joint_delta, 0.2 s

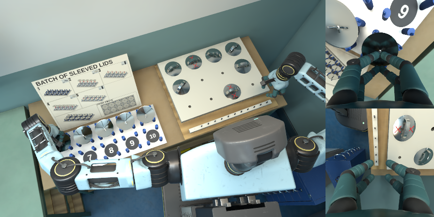R joints 60 74 -56 121 85 -98 30, 400 -301 1007, 0 0 -100, 97 26 0, 25, tips 19 -21 131, 19 21 131, -19 20 131, -19 -21 131. L joints 51 96 -79 66 106 -67 -78, 294 688 892, 0 -1 -100, -71 71 0, 0, tips 19 8 130, 19 -7 130, -19 -5 130, -19 4 130. Torso joints 732. Base. Camera -45 227 2057, 36 -3 -93, -10 -100 0

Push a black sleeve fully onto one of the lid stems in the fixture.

R501498500499500499501501i500500500m500500500r500500501 L495488493486505511495500t500478488i500534475m500532477r500468476 B500500500
